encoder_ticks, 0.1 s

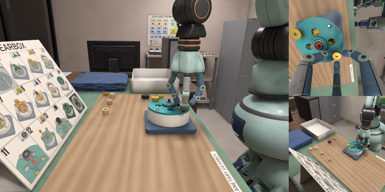R joints -34 8 133 -8 34 -110, 267 186 98, -1 0 -100, -87 50 1, 32, tips 0 -24 146, 21 12 146, -21 12 147. Torso joints 270. Base. Camera 286 726 288, 18 -93 -31, -98 -19 1
1666,2134,3557,1959,2431,792,32,0,-24,146,21,12,146,-21,12,147,270,0,0,2048

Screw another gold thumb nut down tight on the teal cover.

1665,2136,3562,1955,2419,455,27,0,-20,147,18,10,147,-16,10,147,270,0,0,2048
